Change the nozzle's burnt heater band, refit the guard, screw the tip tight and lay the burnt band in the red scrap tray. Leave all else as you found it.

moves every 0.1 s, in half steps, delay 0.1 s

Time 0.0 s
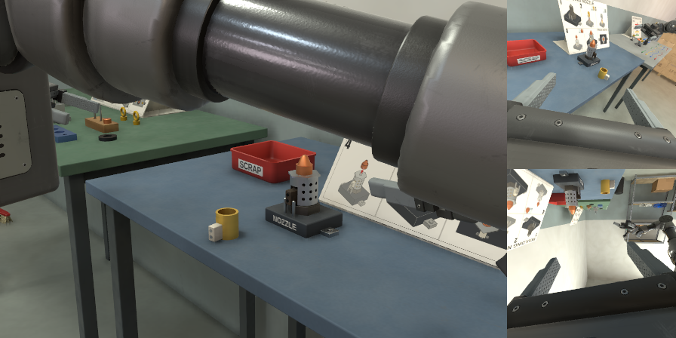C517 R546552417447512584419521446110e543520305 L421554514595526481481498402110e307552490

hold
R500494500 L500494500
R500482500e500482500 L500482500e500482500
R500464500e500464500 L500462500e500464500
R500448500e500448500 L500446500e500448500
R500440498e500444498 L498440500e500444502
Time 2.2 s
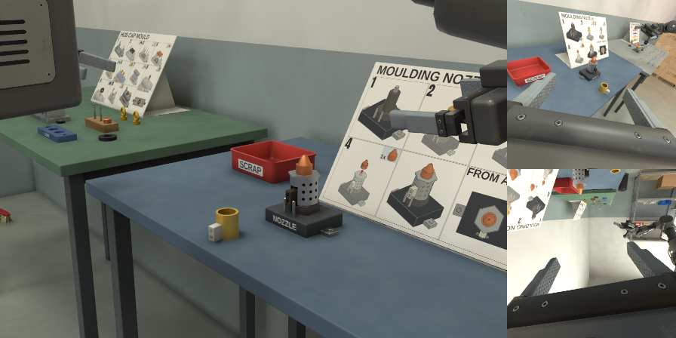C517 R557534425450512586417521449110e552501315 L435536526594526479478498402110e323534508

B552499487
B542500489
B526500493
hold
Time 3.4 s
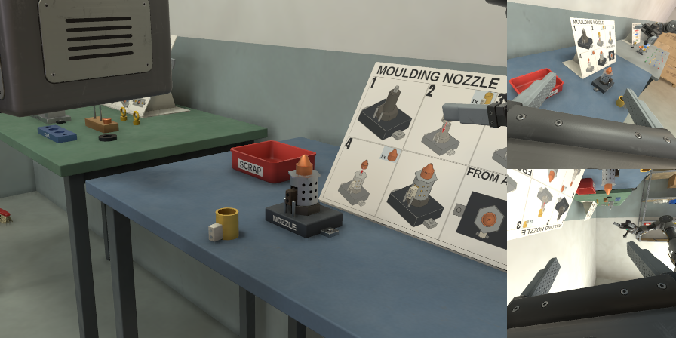C517 R572534435453512588415521452110e561501324 L454536541593526475474498403110e338534525

hold
hold
R501512516489502511460 L512512503500498504468
R498522530475504522460 L526526502502498506500
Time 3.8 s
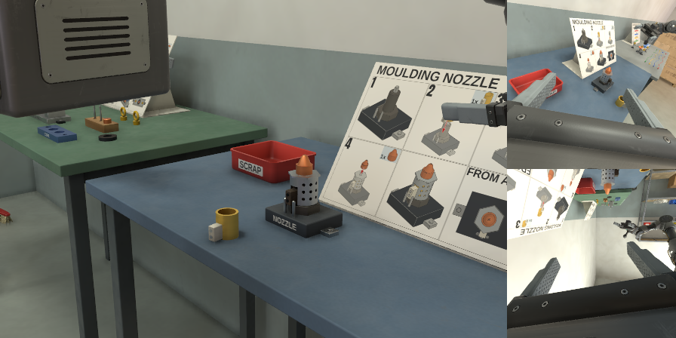C517 R572535436453513587415519452110e561502324 L454537541593526475475498403110e339534525

R498540556456510539460 L546546503503496512500
R497554574441516552460 L564562502503494516500
R496564588432524561463 L574574499503492520500
R492564593426530563500 L580578491505492522500
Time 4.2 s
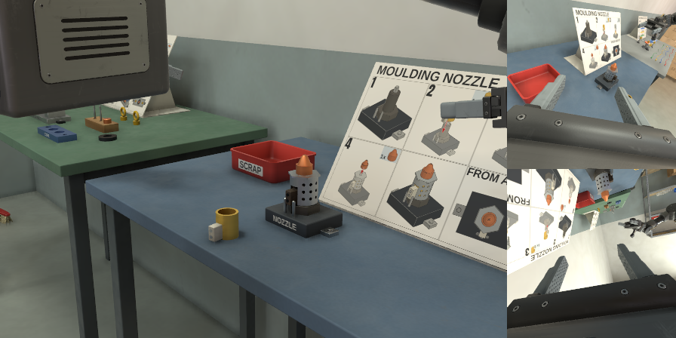C517 R571542446454525585411483457067e565511336 L463545541592534478478498403078e349539528

R488558591426534561500 L577572477506490524500
R484552589428538561500 L574568461508490524500
R480548588430544557500 L565560450508490526500
R475542586429550555500 L558552442506490524500
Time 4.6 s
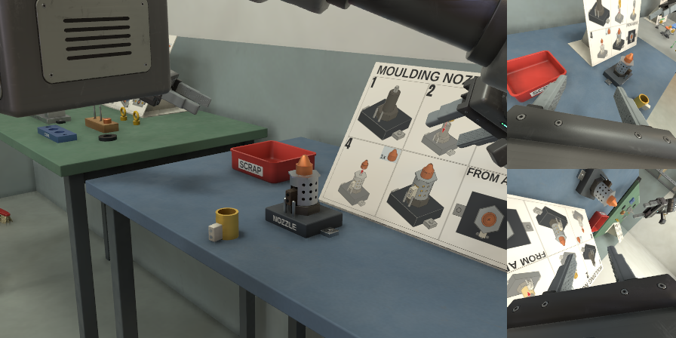C517 R569553463458546578423437496052e569518356 L477559537587547485484499401078e364545529

R471532584431554553500 L543536449505492520500
R465526580431560551500 L527526460503494514500e546520491
R459520577435564548500 L511512481
R453516571437566544500e500488616
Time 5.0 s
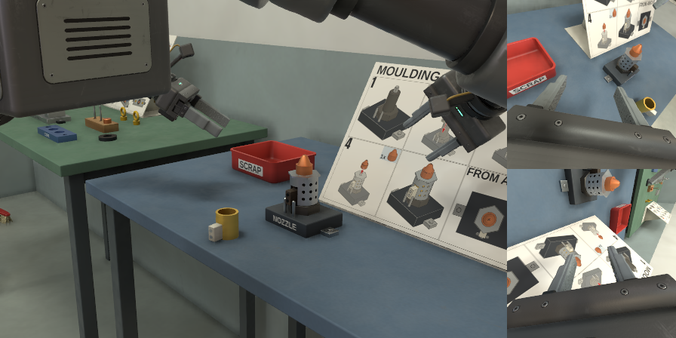C517 R563559479465566567456425550052e570521378 L485566528581558490488500401078e373549527

R448514563438570540500e505462610
R443510556440574536500e507442606
R441508546442580534500e505430602
R438504540444582530500e497422604
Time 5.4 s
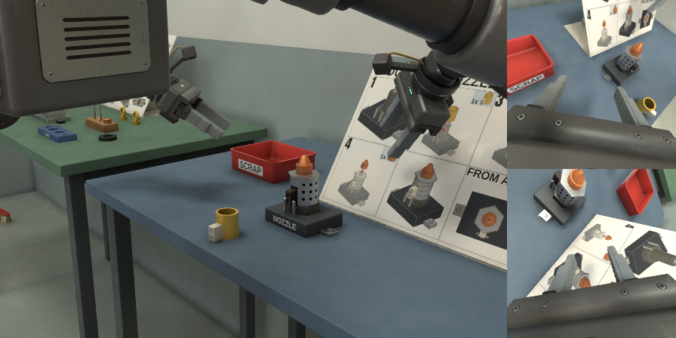C517 R552562492474583550513452587052e571512398 L485566528581558491489500401078e372549527

R438504530446584526500e491416603 L500498498
R435502522449586521500e483414601
R435502512451590517500e472414600
R436500506455592513500e462414601
